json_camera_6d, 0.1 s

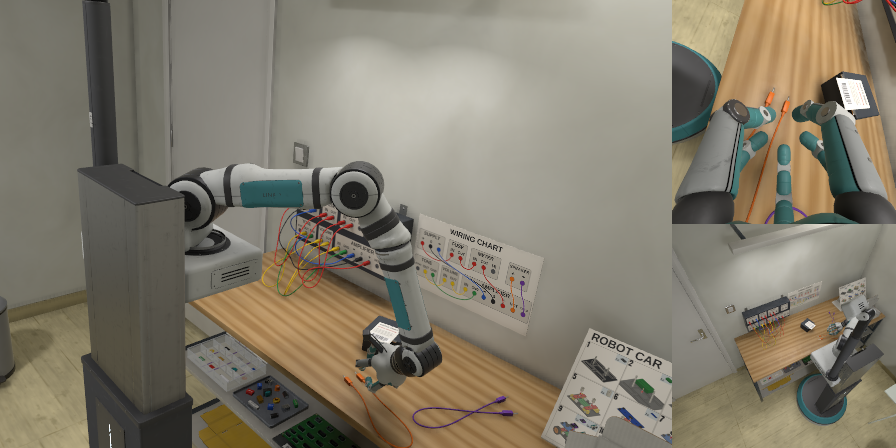R 98 380 1428, -37 34 87, 92 23 30, 42, tips 0 -29 147, 28 -9 147, 17 23 147, -17 24 146, -28 -9 146. Base. Camera 1688, 9 -94 -34
{"arm": {"position": [0.098, 0.380, 1.428], "rotation": [0.093, -0.912, 0.398, 0.925, 0.228, 0.304], "gripper": 0.042, "thumb": [0.000, -0.029, 0.147], "index": [0.028, -0.009, 0.147], "middle": [0.017, 0.023, 0.147], "ring": [-0.017, 0.024, 0.146], "little": [-0.028, -0.009, 0.146]}, "base": [0.000, 0.000, 0.000]}

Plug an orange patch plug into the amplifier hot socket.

{"arm": {"position": [0.096, 0.381, 1.435], "rotation": [0.089, -0.913, 0.398, 0.923, 0.226, 0.312], "gripper": 0.043, "thumb": [0.000, -0.029, 0.147], "index": [0.028, -0.009, 0.147], "middle": [0.017, 0.023, 0.147], "ring": [-0.018, 0.023, 0.146], "little": [-0.028, -0.010, 0.146]}, "base": [0.000, 0.000, 0.000]}
